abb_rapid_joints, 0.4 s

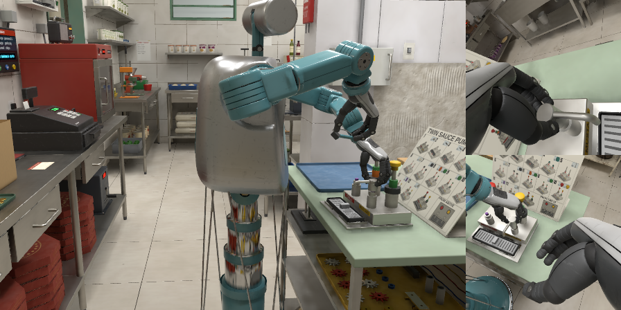R joints 96 107 -73 134 -63 77 -145, 258 -323 334, -35 43 -83, 94 13 -33, 40, tips 15 19 125, 21 74 125, 4 74 125. L joints 78 5 -95 98 43 -64 60, 405 -128 138, -1 -2 -100, -73 68 -1, 21, tips 14 -30 124, 24 -65 125, 6 -66 125. Torso joints 403. Base. Camera -53 -1414 529, 1 97 -23, 100 -1 0
T_ROB_R: MoveAbsJ [96.2,107.2,-73.0,134.1,-62.7,77.2,-145.3], vmax, fine, tool0;
T_ROB_R: g_MoveTo 40.2;
T_ROB_R: Set_thumb [15.2,19.0,124.6];
T_ROB_R: Set_index [21.1,74.4,125.1];
T_ROB_R: Set_middle [4.2,74.0,124.9];
T_ROB_L: MoveAbsJ [77.7,4.7,-94.6,97.6,42.5,-63.6,60.0], vmax, fine, tool0;
T_ROB_L: g_MoveTo 21.1;
T_ROB_L: Set_thumb [13.5,-29.7,124.0];
T_ROB_L: Set_index [23.5,-65.1,125.3];
T_ROB_L: Set_middle [6.2,-66.5,125.1];
Set_torso [402.7];
Set_base [0.0,0.0,0.0];

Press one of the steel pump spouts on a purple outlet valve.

T_ROB_R: Set_thumb [15.3,19.1,124.6];
T_ROB_R: Set_index [21.1,73.9,125.2];
T_ROB_R: Set_middle [4.1,73.6,124.2];
T_ROB_L: MoveAbsJ [76.5,4.1,-95.3,97.2,40.2,-64.7,61.9], vmax, fine, tool0;
T_ROB_L: g_MoveTo 6.2;
T_ROB_L: Set_thumb [18.0,-57.8,112.9];
T_ROB_L: Set_index [21.0,-49.0,119.5];
T_ROB_L: Set_middle [5.5,-54.0,120.0];
Set_base [0.0,-0.1,0.0];
